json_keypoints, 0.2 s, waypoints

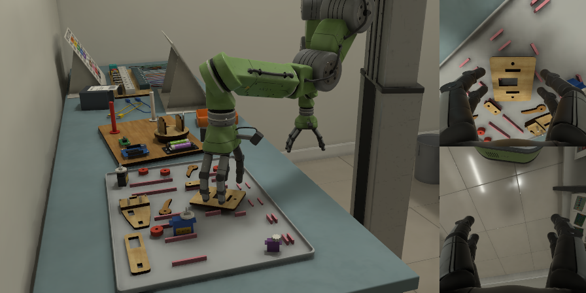R 70 -458 601, 0 0 -100, 99 13 0, 126, tips 18 -74 147, 18 74 147, -18 74 147, -18 -74 147. L 356 461 866, 1 2 -100, 31 95 2, 93, tips 18 55 147, 18 -55 147, -18 -55 147, -18 55 147. Base. Camera 284 1371 1314, 8 -93 -36, -100 -7 -3
{"right": {"points": [70.3, -457.9, 721.3, -2.1, -467.4, 601.3, 142.7, -448.2, 601.4], "thumb": [18.4, -73.9, 146.7], "index": [18.4, 73.7, 146.7], "middle": [-18.4, 73.7, 146.7], "ring": [-18.4, -73.7, 146.7]}, "left": {"points": [355.3, 458.5, 986.2, 373.8, 515.1, 867.6, 339.1, 407.1, 864.9], "thumb": [18.3, 54.7, 146.8], "index": [18.4, -54.8, 146.7], "middle": [-18.4, -54.8, 146.7], "ring": [-18.4, 54.8, 146.6]}, "base": [0.0, 0.0, 0.000]}

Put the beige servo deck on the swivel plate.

{"right": {"points": [70.9, -458.3, 721.0, -1.8, -468.1, 601.2, 142.9, -448.4, 600.8], "thumb": [18.4, -73.8, 146.7], "index": [18.4, 73.6, 146.7], "middle": [-18.4, 73.6, 146.7], "ring": [-18.4, -73.6, 146.7]}, "left": {"points": [353.9, 459.8, 972.8, 373.9, 515.5, 853.9, 337.7, 407.6, 851.7], "thumb": [18.3, 54.8, 146.8], "index": [18.4, -55.5, 146.7], "middle": [-18.4, -55.1, 146.6], "ring": [-18.4, 55.1, 146.6]}, "base": [0.0, 0.1, 0.000]}
